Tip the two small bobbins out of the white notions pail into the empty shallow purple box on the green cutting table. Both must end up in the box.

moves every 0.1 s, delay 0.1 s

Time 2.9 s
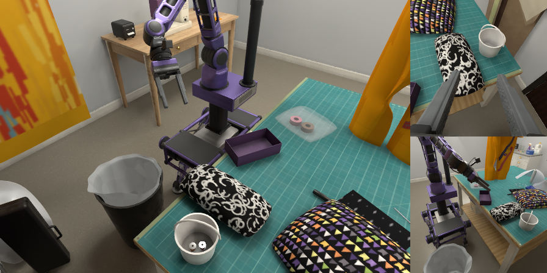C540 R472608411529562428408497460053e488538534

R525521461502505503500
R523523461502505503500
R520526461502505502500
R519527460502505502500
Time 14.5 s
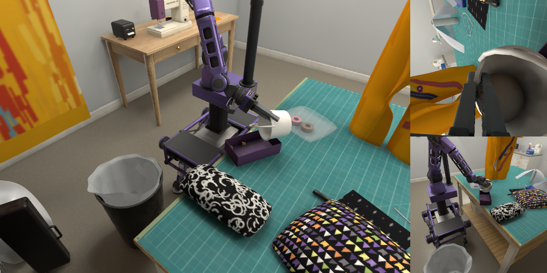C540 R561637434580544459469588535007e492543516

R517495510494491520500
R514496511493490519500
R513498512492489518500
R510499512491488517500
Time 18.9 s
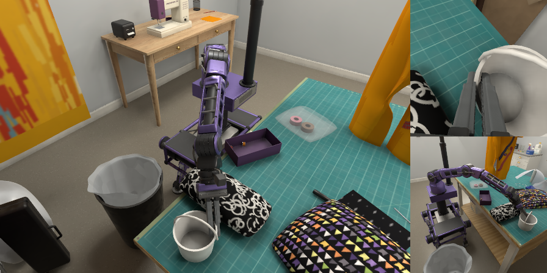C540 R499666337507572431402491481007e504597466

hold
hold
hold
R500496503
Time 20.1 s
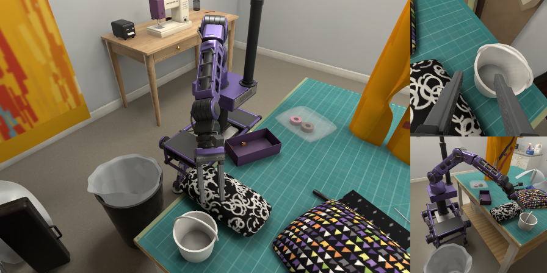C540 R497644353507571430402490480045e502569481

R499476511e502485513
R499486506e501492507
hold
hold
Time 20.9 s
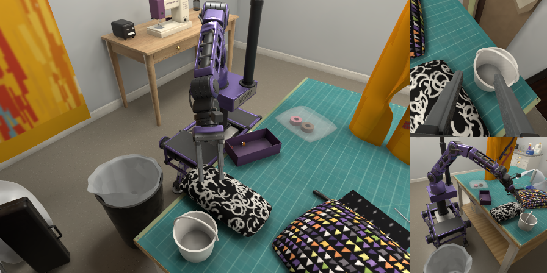C540 R497633359507571430402491480045e503562487

hold
hold
hold
hold
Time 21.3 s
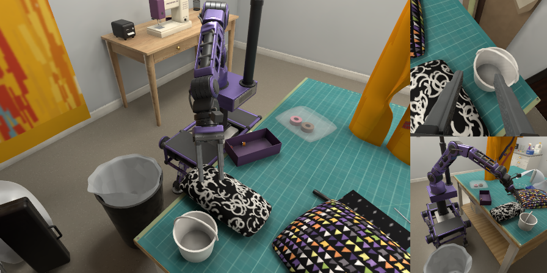C540 R497633359507571430402491480045e503562487

done
